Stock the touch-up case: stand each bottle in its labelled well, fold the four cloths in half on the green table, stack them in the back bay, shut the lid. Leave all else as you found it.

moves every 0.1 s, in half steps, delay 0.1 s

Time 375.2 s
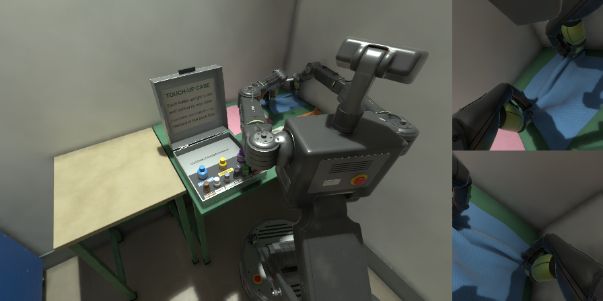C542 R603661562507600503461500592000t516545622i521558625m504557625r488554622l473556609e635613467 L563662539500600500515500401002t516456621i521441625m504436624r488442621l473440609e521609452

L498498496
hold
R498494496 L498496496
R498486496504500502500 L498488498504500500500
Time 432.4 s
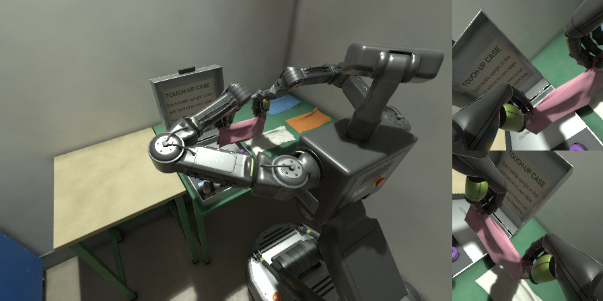C542 R534632454497600496425500566002t516542622i520558624m504560625r488556622l472558609e624595476 L496632433496600498547500412000t516457622i521441625m504442625r488445622l472443609e460596357

R451500460 L449502458l501501500
R451500460 L451500458i500505499m500502499
R451502460 L451500460
R451502460 L449500460
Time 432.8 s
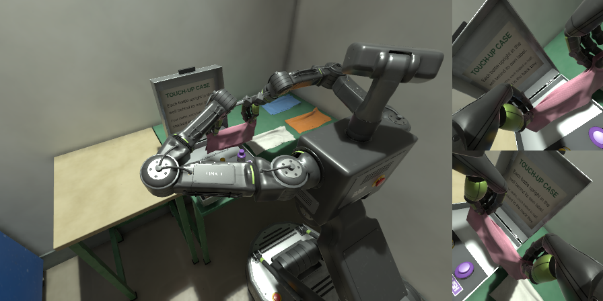C542 R522633445497600496425500566002t516542622i520558624m504560625r488556622l472558609e609594472 L484633423496600498547500412000t516457622i521441625m504442625r488445622l473444609e459600341

R451500462 L449500460r500501500
R453500461e443492468 L453500459m500503499
R455500463e449490468 L455500461
R464500469e460492473 L464500469
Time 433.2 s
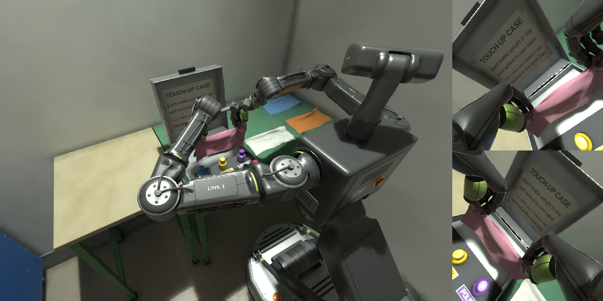C542 R510633437497600496425500566002t516542622i520558624m504560625r488556622l472558609e596593466 L473634415496600497547500412000t517457622i521442625m504442625r488446622l473444609e461604326

R474500476e472486478 L474500478
R489498489 L487498489
R500498498 L498498496
hold
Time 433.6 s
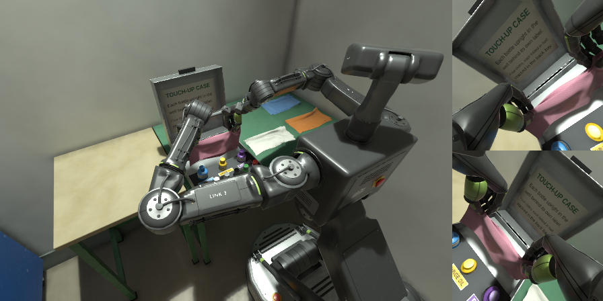C542 R505634432497600496425500566002t516542622i520558624m504560625r488556622l472558609e590591462 L468634411496600497547500412000t517457622i521442625m504443625r488446622l473444609e463606319

hold
hold
hold
L504498500
R504498502
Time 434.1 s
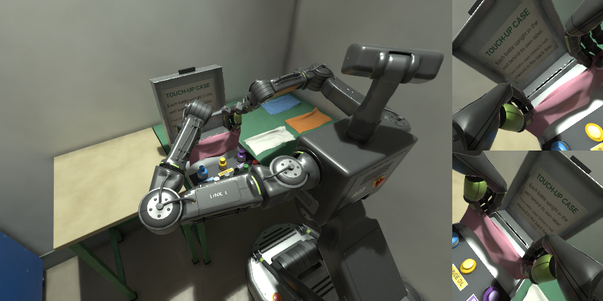C542 R505634433496600496425500566002t516542622i520558624m504560625r488556622l472558609e590591462 L468634411496600497547500412000t517457622i521442625m504443625r488446622l473444609e463606319

hold
hold
hold
hold
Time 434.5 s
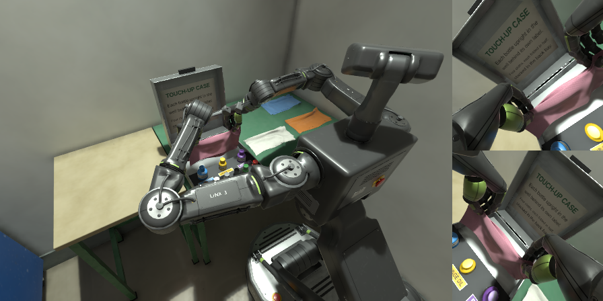C542 R505634433496600496425500566002t516542622i520558624m504560625r488556622l472558609e590591462 L468634411496600497547500412000t517457622i521442625m504443625r488446622l473444609e463606319

hold
L504496500
L504498500
R502508500e500492498 L502508500
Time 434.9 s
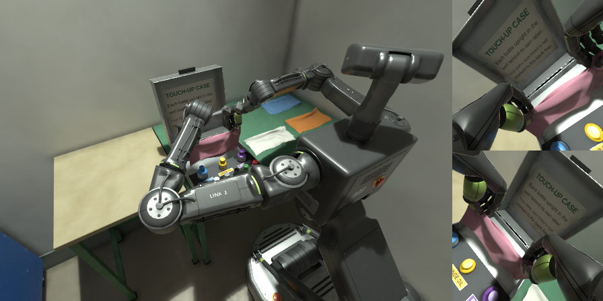C542 R505634433496600496425500566002t516542622i520558624m504560625r488556622l472558609e590591462 L468634411496600497547500412000t517457622i521442625m504443625r488446622l473444609e463606319

R500522502e500494498 L500522502
R498532506e496510500 L498532502
R497538508 L498538502
R497540508 L498540502
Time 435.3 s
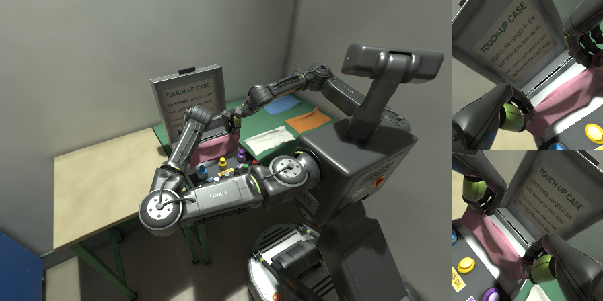C542 R504639434496600496425500566002t516542622i520558624m504560625r488556622l472558609e590591462 L467640411496600497547500412000t517457622i521442625m504443625r488446622l473444609e463606319

R497540508 L496538504
R496536506 L496536504
R496532506 L498532504502500502500
R498530504502500502500 L498528502504500502500
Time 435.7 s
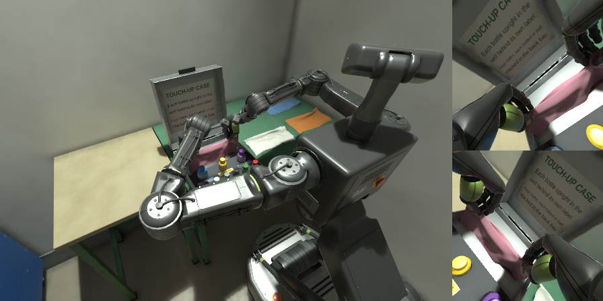C542 R503648436496600496425500566002t516542622i520558624m504560625r488556622l472558609e589596463 L466649413496600497547500412000t517457622i521442625m504443625r488446622l473444609e464607318

R500526504502500504500e498526502 L498526504504500502500
R500524506504500504500e500532504 L498524504504500504500
R499522508504500504500e498534502 L498524506504500504500
R499522508502500504500e502532504 L498522506504500504500
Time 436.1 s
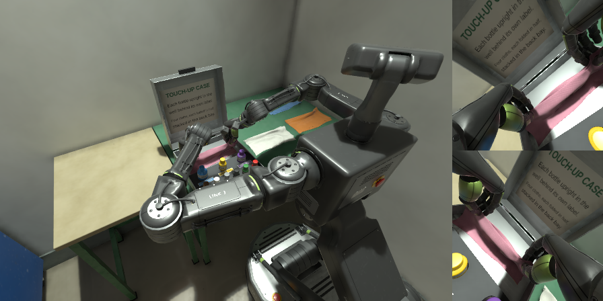C542 R502655437494600498425497566002t516542622i520558624m504560625r488556622l472558609e589602463 L466655414494600501546503412000t517457622i521442625m504443625r488446622l473444609e464609317

R499522508502500506500e500530502 L498520506504500504500
R499518508504500506500e498528502 L499518508504500502500
R499516508504500504500e500528500 L497516508506500502500e500500500
R497516508502500504500e500530498 L495514508506500504500e500500500
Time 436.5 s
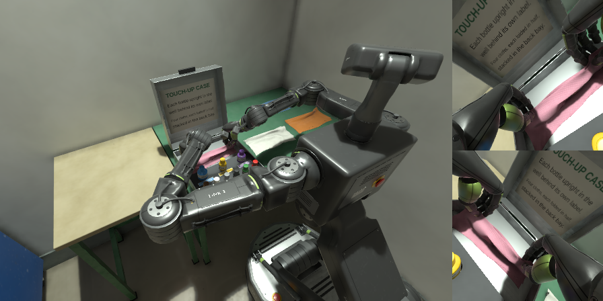C542 R501660439491600501425493566002t516542622i520558624m504560625r488556622l472558609e590609464 L465660416492600504546507412000t517457622i521442625m504443625r488446622l473444609e464610317

R497514510502500504500e500528498 L495514510504500504500e496502502
R497514510504500504500 L497514510504500502500e496504506
R497510510504500504500 L495510510504500502500e498502504
R497506510504500504500 L495506510504500504500e498502504
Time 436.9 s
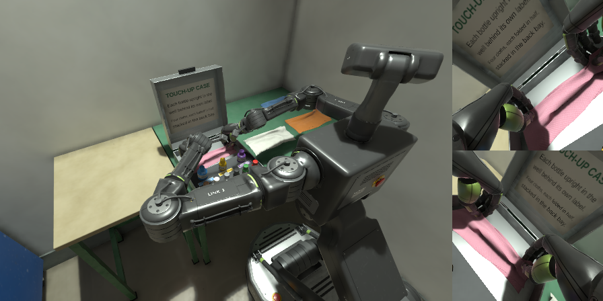C542 R499663442489599503425489565002t516542622i520558624m504560625r488556622l472558609e590614464 L463664418491599507546511412000t517457622i521442625m504443625r488446622l473444609e464610318

R497506512502500504500 L495504510504500504500e498502504
R499502508502500504500 L498502506e500502502
Le498500500
R502498500 L502498500
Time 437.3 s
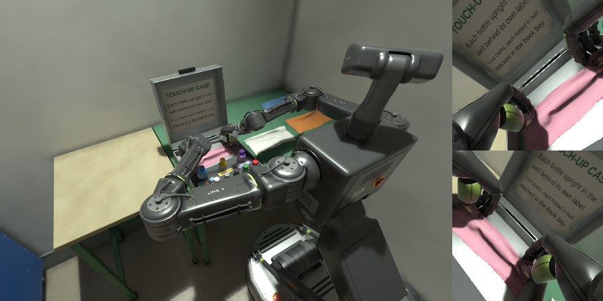C542 R498664444486599505425486565002t516542622i520558624m504560625r488556622l472558609e591616464 L462665420489599509546513412000t517457622i521442625m504443625r488446622l473444609e463610320

hold
hold
hold
R506488494498500498500 L504486494
R509476487 L507476489498500498500
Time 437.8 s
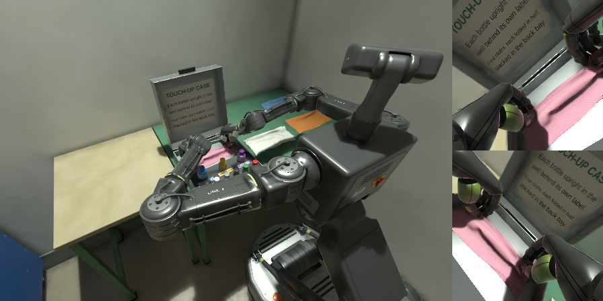C542 R498664444486599505425486565002t516542622i520558624m504560625r488556622l472558609e591616464 L462665420489599509546513412000t517457622i521442625m504443625r488446622l473444609e463610320

R513470483498500496500 L511472485496500496500
R515470483496500494500 L511470485494500498500
R513470483496500496500 L511468485494500498500
R513470485496500496500 L511470485494500496500
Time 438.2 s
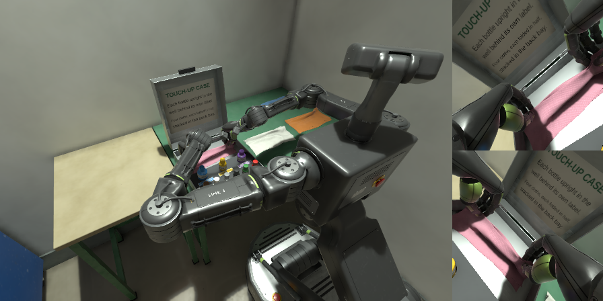C542 R501658440489599502425491565002t516542622i520558624m504560625r488556622l472558609e590613464 L464659417491599506546510412000t517457622i522442625m504443625r488446622l473444609e464609318

R513470483496500494500 L511470485494500496500
R513472481498500494500 L511472485
R513476481498500496500 L509476487496500498500
R515478483496500496500 L509480487494500496500
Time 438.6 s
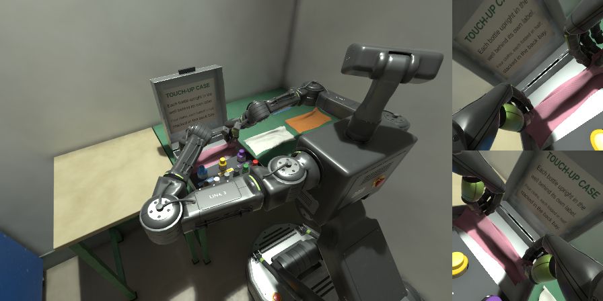C542 R503653436493600500425495566002t516542622i520558624m504560625r488556622l472558609e589610464 L466653414493600503546506412000t517457622i522442625m504443625r488446622l473444609e464609316

R515482483496500496500e496480496 L509482487
R513484483498500496500e494470494 L509482489496500498500
R513484481498500496500e498468496 L507484489496500498500
R513488485e498476496 L507488489496500498500
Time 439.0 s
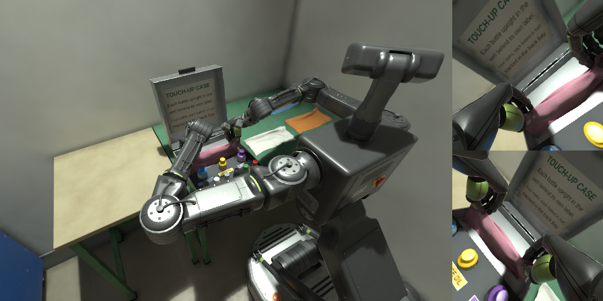C542 R505649432496600497425498566002t516542622i520558624m504560625r488556622l472558609e589605463 L467650411495600499546502411000t517457622i522442625m504443625r488446622l473444609e465608316

R509496491498500498500 L506496494
R504502498 L502502500
R502510502 L500510500
R500510502 L500510500
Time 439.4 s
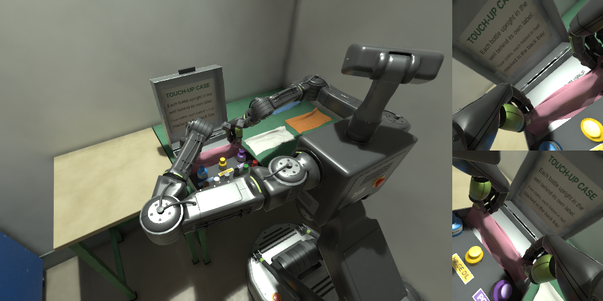C542 R506649430497600496425500566002t516542622i520558624m504560625r488556622l472558609e589603463 L468650410495600498546500411000t517457622i522442625m504443625r488446622l473444609e465608315

R500512506502500502500 L500512502
R499514508 L498514506502500502500
R495514512502500504500 L495514510504500504500
R493512517502500504500 L493512513504500502500
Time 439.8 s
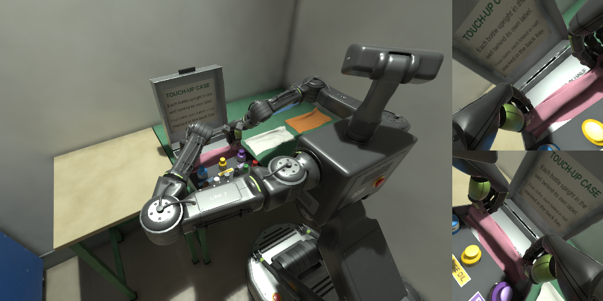C542 R505652432496600497425499566002t516542622i520558624m504560625r488556622l472558609e589605463 L467653411495600499546501411000t517457622i522442625m504443625r488446622l473444609e465608316

R491512519502500504500 L493510515504500502500
R492510521504500504500e500520502 L493510515504500504500
R491510519504500504500e500520502 L495510514504500504500
R491510519502500504500e500510502 L495510514504500502500
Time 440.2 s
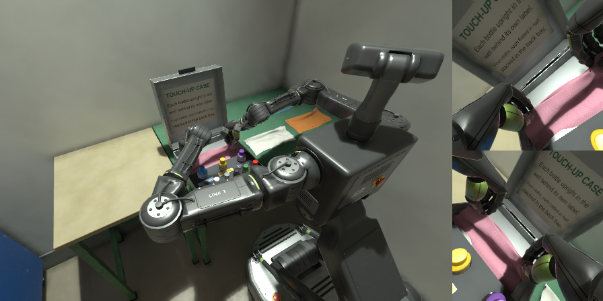C542 R503655436493600499425495566002t516542622i520558624m504560625r488556622l472558609e589608464 L465656415493600502546505411000t517457622i522442625m504443625r488446622l473444609e464609317

R493514517502500504500 L493512513504500502500
R493512517504500504500 L493512513506500504500
R491514517504500506500 L495514510506500504500
R491514517504500506500 L495514510504500504500
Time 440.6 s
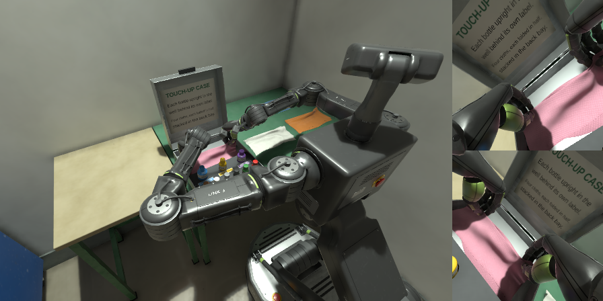C542 R500659440491600502425492566002t516542622i520558624m504560625r488556622l472558609e590610464 L463659418492599505546509412000t517457622i522442625m504443625r488446622l473444609e463609319

R493514517 L495514512504500504500
R495516516502500504500 L495514512504500502500
R495516514502500506500 L495516510504500502500
R497514510502500504500 L497514508504500502500
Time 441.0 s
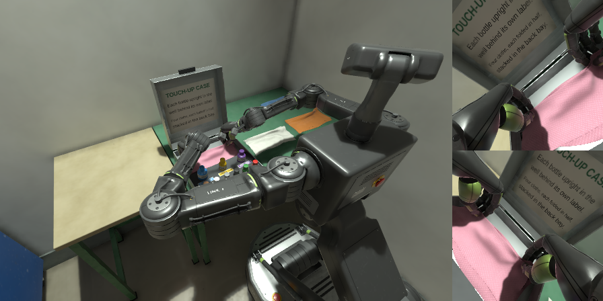C542 R498663444488599504425488565002t516542622i520558624m504560625r488556622l472558609e590613465 L461663421490599508546512412000t517457622i522442625m504443625r488446622l473444609e463610320

R498508506502500502500 L500508504
hold
hold
hold
hold
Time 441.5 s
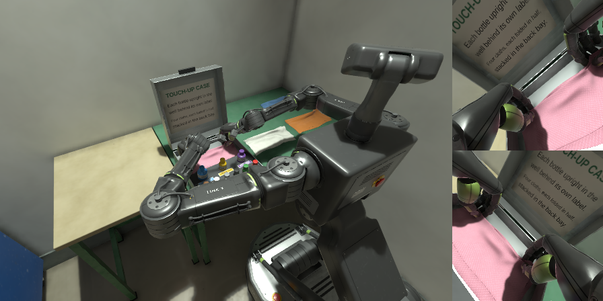C542 R497664445486599505425486565002t516542622i520558624m504560625r488556622l472558609e591614465 L461665422489599510546513412000t517457622i522442625m504443625r488446622l473444609e463611321

R500496502502500502500 L500496502502500502500
R498496504 L498496506t499495499i499504499
R496496504502500502500 L498496506502500502500t499499499i499503499m500501499r500498500l500499500
R496496504i500497500 L498496506502500502500t499506501i500499500m500497500r500494500l499495500
R496498504500500502500t500499500i500499500r500501500l500501500 L498498506502500502500t499511501i500497500m500495500r500492500l500494500
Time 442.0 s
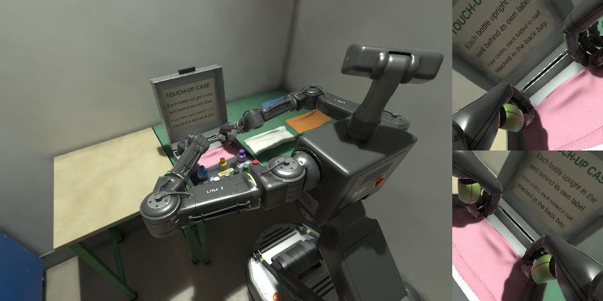C542 R497664446485599506425485565002t516542622i520558624m504560625r488556622l472558609e590614464 L460665423489599511546515412000t516457623i521442625m504443625r488446622l473444609e462611322

R498498504502500504500t500492502i501503501m500503500r500506500l500506500 L501498508504500502500t499513502i500494501m500493501r500491500l500491500
R498496504t499488503i501506501m500504501r500508500l500508500 L501496508l500493500
R496496504502500502500t499487502i500508501m500506501r500509500l500508500 L500496506502500502500t500507500i500494500m500495500r500494500l500493500
R496496504t500490501i500507500m500505500r500506500l500507500 L498496506t500504500
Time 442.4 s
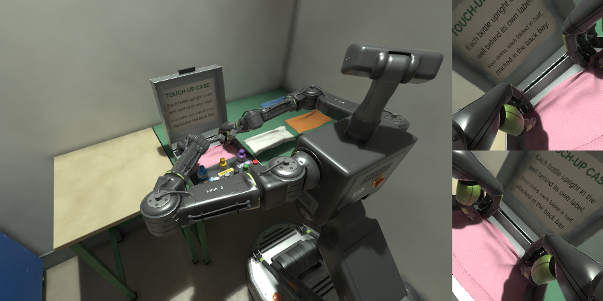C542 R496664448484598508426483565010t515536623i521560625m504562625r488561622l472563609e590615464 L460665425488598513545517413018t515469624i521437626m504437625r488437622l473435609e462611323

R496496504502500504500t500494500m500504500r500504500l500505500e496510496 L498498506502500502500t500504500i500496500m500496500r500496500l500496500
R496496504t500495500i500504500m500504500r500504500l500505500e500518498 L498496506t500504500i500496500m500496500r500496500l500496500
R498498506t500495500i500505500m500505500r500506500l500505500e500516498 L500496506502500502500t500505500i500495500m500495500r500495500l500495500
R498498506502502502500m500506500r500507500l500504500e500512498 L501496508504500502500l500496500
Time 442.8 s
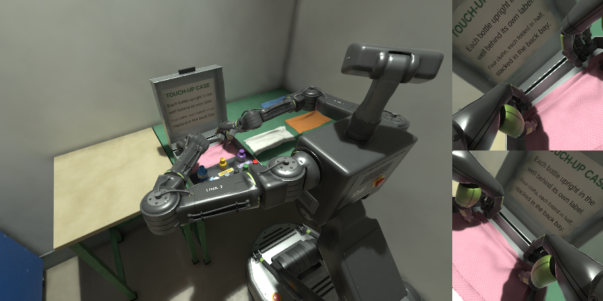C542 R494664449482598509426481564026t515526624i521567625m504567625r488567622l472570609e590617464 L459665426487598514545519413027t515474624i521432626m504432625r488432622l472430609e462611323

R497498508t500497500i500503500m500507501r500507500l500503500 L499498508m500495501
R497500508500500502500m500508501r499507500
Rm500508501r499507500 Lm500493502
Rm500507501r499507501 Lm500492502
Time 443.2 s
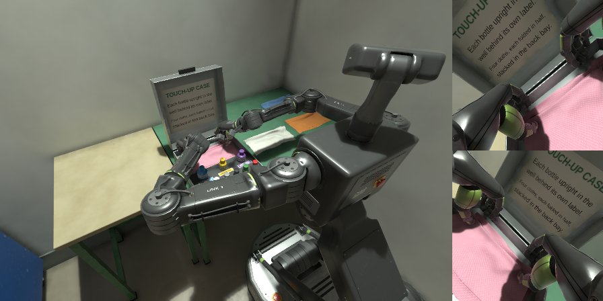C542 R493663449481598510427479564034t515522624i521572625m504570625r488570621l472574609e590618464 L459664427486598516545521413032t515478624i521428625m504433624r488428622l472426609e462611324

Rr499507501 Lm500491502
Rm499506502r499508502 L500500504500500500500m500490502
Lm500490502
Rr499508502 Lm500490502
R499502508 L498500504m500491502
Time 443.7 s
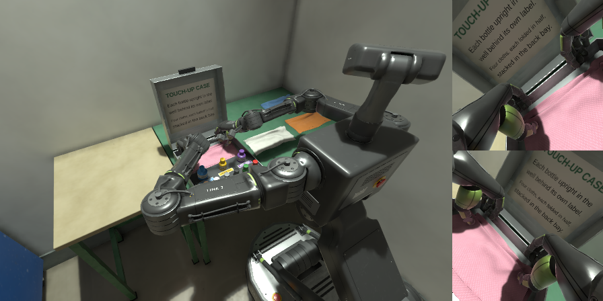C542 R494663448480598510427479564036t515522624i521572625m504572625r488571621l472575609e590618464 L459664427486598517545521413034t515478624i521428625m504430625r488428622l472426609e462611324

R501494508r499508501 L500492502
R504486506 L504484500m500493501
R506480502m500503501r499507501 L506478498m500495501
R510474499t500499500i500501500r500508501l500501500 L510474493t500502500i500499500m500499500r500498500l500499500
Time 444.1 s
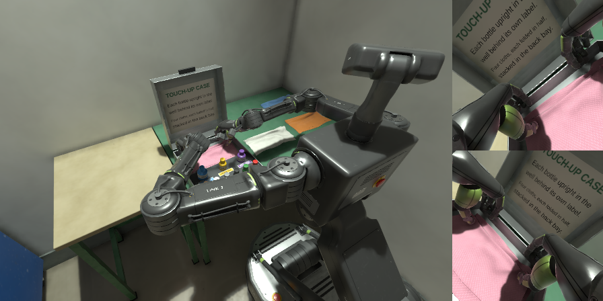C542 R494662449481598510426479565037t515522624i521572625m504576626r487573621l472575609e590618464 L459662427486598517545521413037t515478624i521428625m504423626r488428622l472426609e462611323

R514472495498500498500m500498499r500505501 L511470491498500500500m500504499
R518468495498500496500t500496500i500504500m500499499r501499500l500504500 L515466493494500498500t500504500i500496500m500503499r500496500l500496500
R522460496495500492500r500496499l500503500 L518460495492500497500m500502499
R524454496491500491500t500495500i500505500m500503500r500498499l500505500e502484504 L522454494490500495500t500505500i500495500m500498499r500496500l500495500e497482510
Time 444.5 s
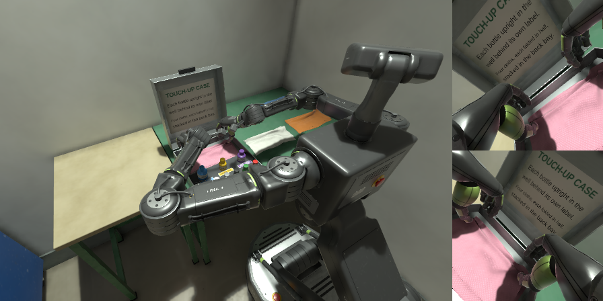C542 R496656448482598509426481565039t515521624i521573625m504575626r487581623l472576609e591615465 L461657426486598514545519413039t515480624i521427625m504424626r488426622l472424609e462610323

R528454496491500491500e509468507 L524452494489500493500
R528456498493500492500t500496500i500504500m500503500r500503500l500504500 L524452496490500495500t500504500i500496500m500497500r500496500l500496500
R524460498493500492500i500502500 L522460494490500495500i500498500
R518468497494500494500 L518470495492500497500
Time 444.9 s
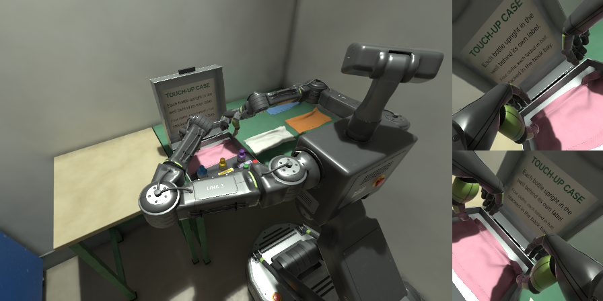C542 R502647447489599503426489566048t515516624i521578625m504578626r487579622l472581609e594608467 L465647424490599507546511412048t515485624i521422625m504422625r488422622l472419609e461607326

R510482499498500496500 L510482497
hold
R502498498
L502498500
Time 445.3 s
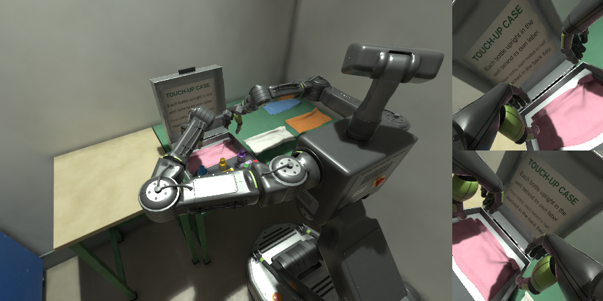C542 R504643447492600501425494566050t514514624i521579625m504579626r487580622l472582609e594606467 L467643423492600503546507412050t515486624i521421625m504421625r488420622l472418609e461606327

R502500498t501502500m500499500r500498500l500498500 L502500500t500498500r500502500l500502500
R502510498498498498500t501506499i500498500m501498499 L500510498498504498500t501494500i500503500m500501500
R500520496496498494500t500505500i500496500m500495500r500495500l500495500 L500520496494506496500t500495500i500505500m500505500r500505500l500503500
R498528494493500492500t500503500i500498500m500499500 L498528494492508495500i500502500m500501500l500504500
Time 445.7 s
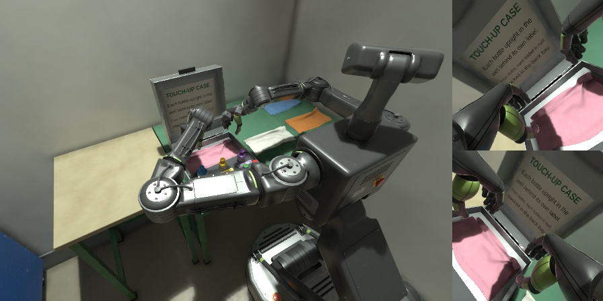C542 R504645447493600499425495566046t515517624i521578625m504578625r487579622l472581609e594607467 L467645423493600502545505411046t515483624i521422625m504421625r488421622l472419609e461606327

R497530492493500492500t500506500i500496500m500498500r500494500l500494500 L497530492492510495500t500497500i500504500m500504500r500504500
R497532492493498492500t500503500i500495500m500496500 L497530492492508495500t500499500i500501500m500501500r500504500l500505500
R500530494495498492500i500498500m500498500r500496500l500496500 L497530492492508495500t501494499i500504499r500505500l500505500
R500530494495498490500t500502500i500497500m500496500r500496500l501497500e489508493 L500532494492510495500t500496500i500505500m500505500r500505500
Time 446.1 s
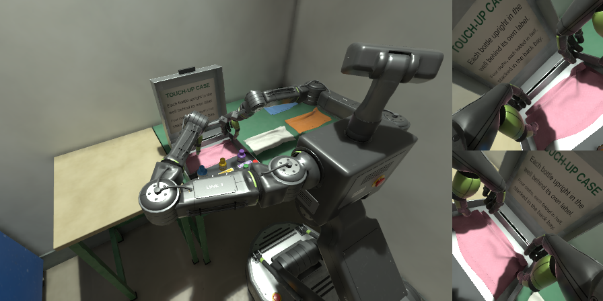C542 R503652445499600494424503565037t515522624i521573625m504574625r487573622l472574609e592610466 L466652422497600495539497408039t515480624i521426625m504425625r488427622l472424609e461607327

R498532494493500490500t500501500i500499500m500499500r500496500l501496500e487508491 L498530494490510495500r500505500l500504500e502500502
R497530492493500492500t500505500i500497500m500498500 L499530492489510493500t500498501m500505500r500504500l500505500
R497530492493498492500t500503500i500496500m500495500r500495500l500495500 L498528494492508495500t500497500i500505500m500505500r500505500l500505500
R500528494496498494500t500503500i500496500 L500530494494506496500t500496500i500505500m500505500r500503500
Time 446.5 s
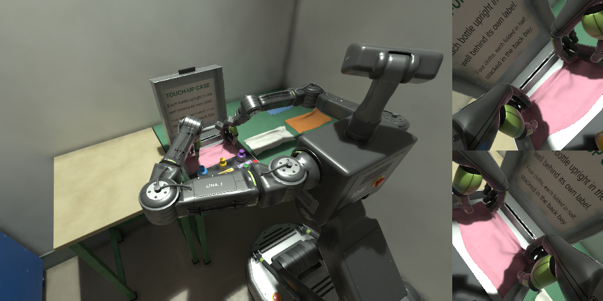C542 R502659444506599490424512564032t515525624i521571625m504572625r487568622l473570609e590613464 L465659420502599488532488406030t515476624i521431625m504430625r488432622l472430609e461608327

R500522496496500494500t500503500i500496500m500495500 L500522496496506496500t500499500i500501500m500501500
R502514498t500503500i500496500m500496500 L502514496t500495499i500502499m500501499
R502510498500500500500i500499500m500499500r500498500l500497500 L502510498t500498500i500501500m500502500
R502508500i500498500m500498500r501500500l500499500 L502508500t500497500i500503500m500502500r500505500l501505500
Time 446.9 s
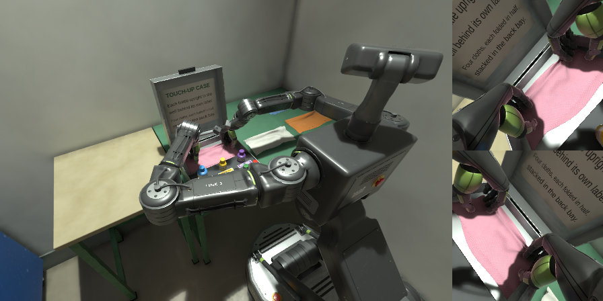C542 R502664443510599487425516564023t515528624i521566625m504566625r487565622l472567609e588615463 L465664419503599485528485405023t515472624i521434625m504433625r488435622l472432609e461609328

R502508500t500503500r500496500l500496500 L502508500t500494499i500504500m500502500
R502508500t500499500i500501500m500499500r500500499l500501500 L502508500t500501500i500499500m499500500r500501500l500501500
R504508500t500504499i500498499m500499499r500496500l500497500 L504508500498500500500t499501500i500499500m500501500r500497500l500497500
R506506496t499499500i500499500m500501500r500503500l500503500 L504504498
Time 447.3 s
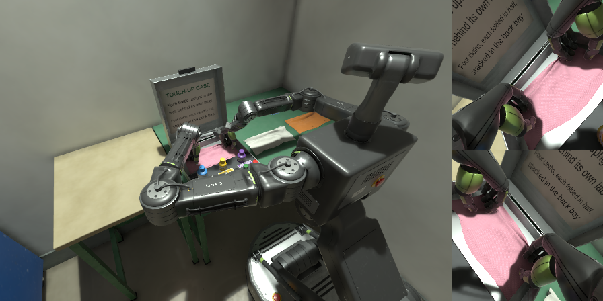C542 R502666443510599487424516564020t515529624i521565625m504564625r487562621l472565609e588617463 L465667419503599485528485405017t515469624i521438625m504435625r488438622l472436610e461609328

R507506491 L506504494
R507504489i500501501 Li500497501
R509504489m500502502 L505504492
R509504489 L505504492m500499501
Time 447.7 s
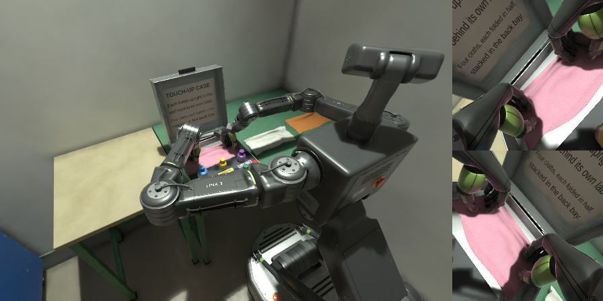C542 R502666441509599488424515564020t515529624i521563625m504564624r487564621l472567609e588617463 L465667419503599485528485405019t515470624i521437625m504436625r488435622l472433610e461609328

R509504489 L505504492i500496502
R509506489i500501501 L505504492
R509504489m500502502 L505504492
R509502489m500503502 L505502492i501497501
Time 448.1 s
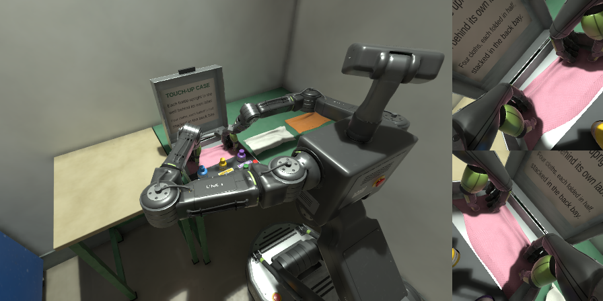C542 R504666440509599488424515564020t515529624i521564625m504564625r487565622l472567609e588617463 L466666418503599485528485405020t515470624i521436626m504435626r488435622l472433610e461609327

R508498493i500502500 L506498494
R506490496 L504492496i501498500
R506482498t500499500i500503500m500504501r500502500l500502500 L504484498500500500500t500502500i500497499m500499499r500498500l500498500
R506474502500500502500i500501500m500503500 L506474500502498502500i500498499
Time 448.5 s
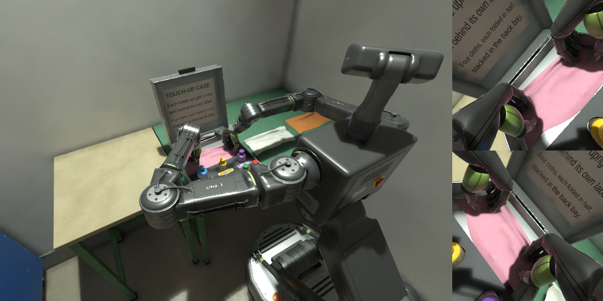C542 R504665438510599487424516564022t515529624i521566626m504566627r487565622l472567609e588617463 L466665417503599485528484405021t515470624i522433626m504435626r488435622l472433610e461609326

R508470503502500504500t500496501i500503500m500503499r500504500l500504500 L506470500504498502500t500505500i500497499m500496499r500495500l500496500
R508468505504500506500t500496500e509478507 L508466501504496502500i500499500m500496500
R508466505504500506500t500494500i500505500m500503499r500505500l500505500 L508462501506496504500t500506500i500497500m500494500r500495500l500495500
R510462505504502506500 L508462503508496503500
